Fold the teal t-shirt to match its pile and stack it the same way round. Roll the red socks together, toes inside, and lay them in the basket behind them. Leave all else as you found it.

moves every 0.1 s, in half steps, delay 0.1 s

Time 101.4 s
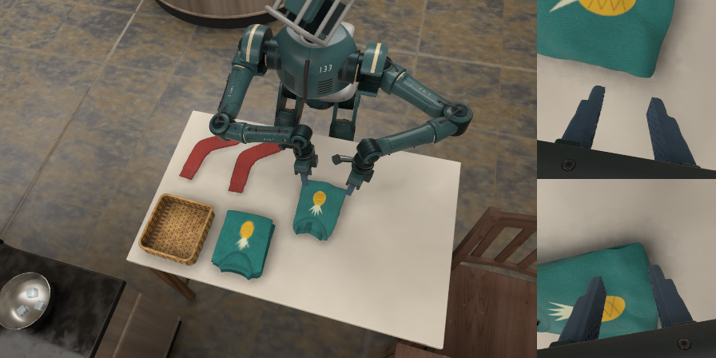C562 R507839424507597477530520593042e435803462 L543831409482598491540516590041e624778440

R500510500 L476546511497484503500e488512489
R502508499 L480542510497486505500e489512491
R501508502 L487528506499492502500
R500502500
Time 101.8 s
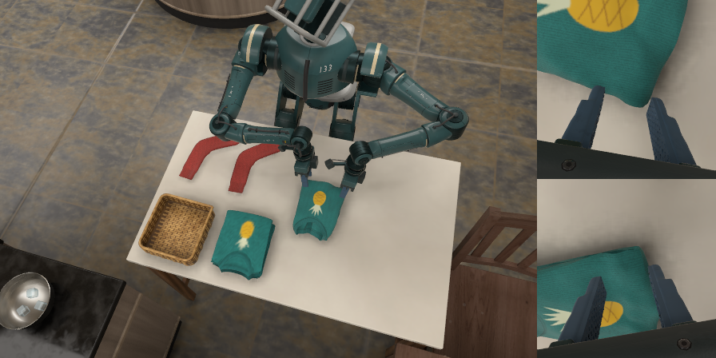C562 R507842424507597478529520594042e435804462 L538841411481597487530518594041e621780437

hold
L500500500
R500502500 L501502502
R500512500 L502510506498498499500
R500526500 L500518508495498497500
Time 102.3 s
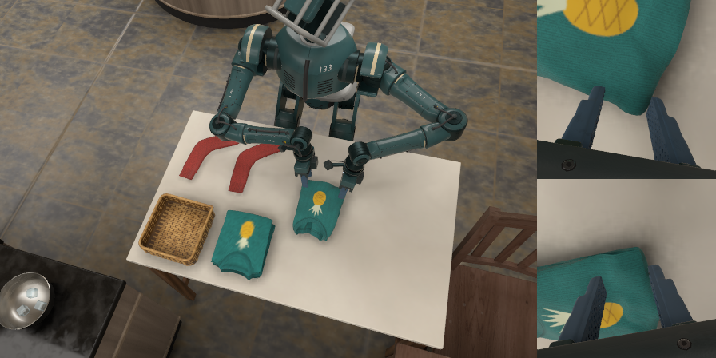C562 R507842424507597478529520594042e434804462 L538842412481597486529519594041e621781437

R500530500 L500524506
R499526498499500502500 L501526504
R499522498 L502524501
R500518500 L500520500
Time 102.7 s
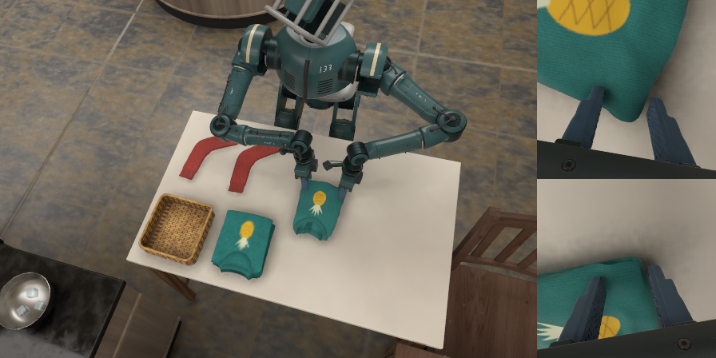C562 R507848423506597477529520594042e435806463 L538847413482597484528520594041e621783437

R500516500 L500518500
R500512500 L500514500
R500508500 L500508500
R500506500 L500506500
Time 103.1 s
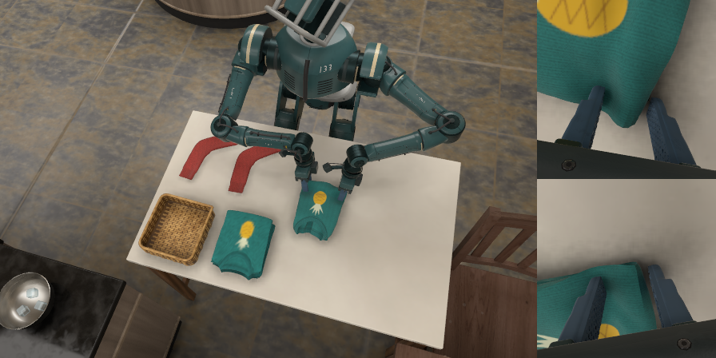C562 R507851423506597477529520594042e435808464 L538850413482597484528521594042e620784437

hold
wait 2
R499506496499500502460 L499506496498500501460
R498506492497500503460 L498506492
R497506488496500501460 L497506488496500501500
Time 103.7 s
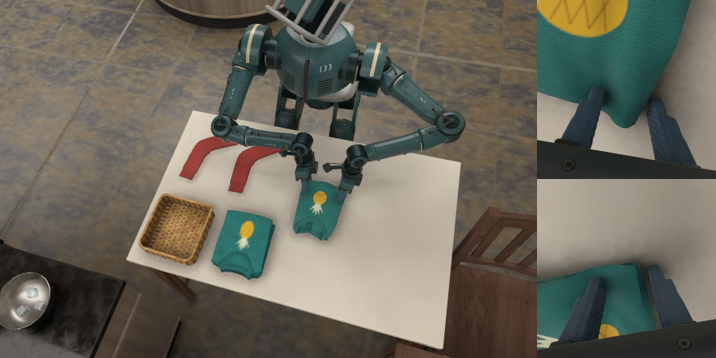C562 R507851423505597476528521594032e435808463 L538850413482597483528521594033e620784437

R496504487496500499490 L496506487496500501500
R497502488496500501490 L497504490496500501500
R497504490496500501490 L498504494
R498504492498500501490 L499506496
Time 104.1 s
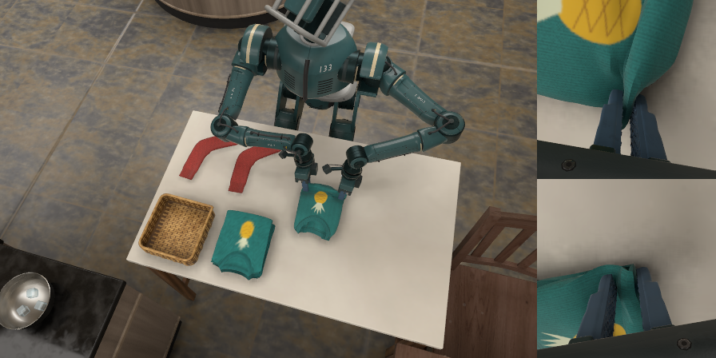C562 R506851421505596474528524593017e435808463 L537850411482596481528524593008e620784436

R497504497500500500493 L499506498500500500500
R499504498500502500494
R499504498501502502495
R500506500501500502495
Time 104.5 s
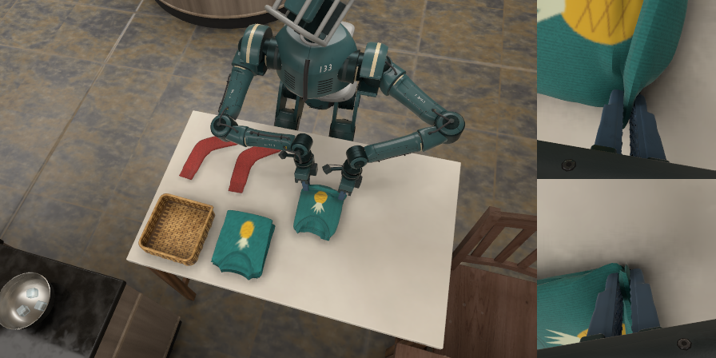C562 R506851421505596473528525593009e435808463 L537850410481596480528525593008e620784436

R498506501
R498506501502500499500
hold
hold
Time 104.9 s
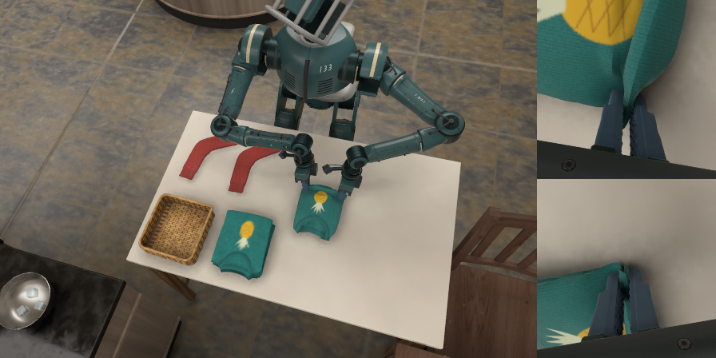C562 R506851421505596473528525593008e435807463 L537850410481596480528525593008e620784436

hold
R497492497 L500494500
R496478495 L500482500
R496466493 L499470496
R497458490 L500460492
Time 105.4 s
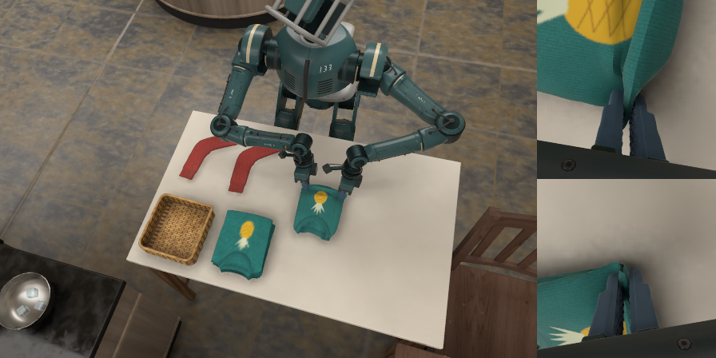C562 R506849420505596474528524593007e435806463 L537848410481596480528524593008e620784437

R494450487 L498450486
R494446485 L497446482
R492442481 L494440479
R491440476 L495440475e494472495
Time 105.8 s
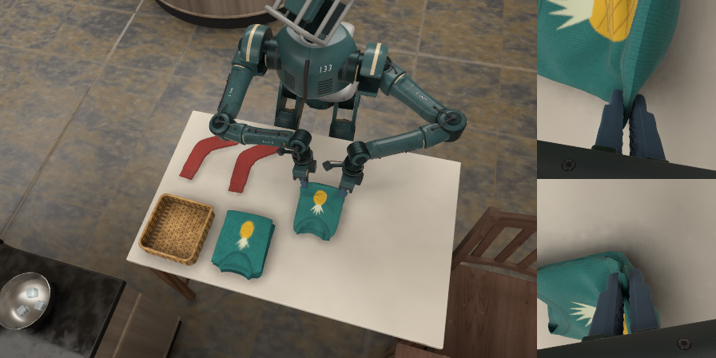C562 R505839417505596474528524593007e435801461 L537839408481596481528524593008e620781436

R490438472498500501500 L493440471498500501500
R489440470496500501500 L493440469496500501500
R490440467494500502500 L492440467496500501500
R488440466494500502500 L491440463494500502500
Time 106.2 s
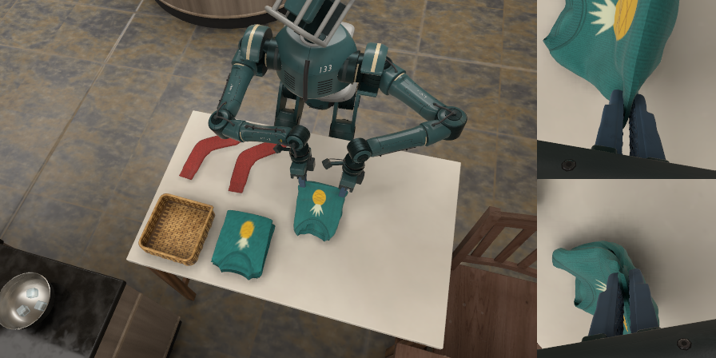C562 R502826412505596473528525593007e436794459 L535826402481596479528525593008e618775435

R487440464494500502500 L489440462494500502500
R489442462494500502500 L489442462494500502500
R489446462494500502500 L489446462494500502500
R489448462494500502500 L489448462
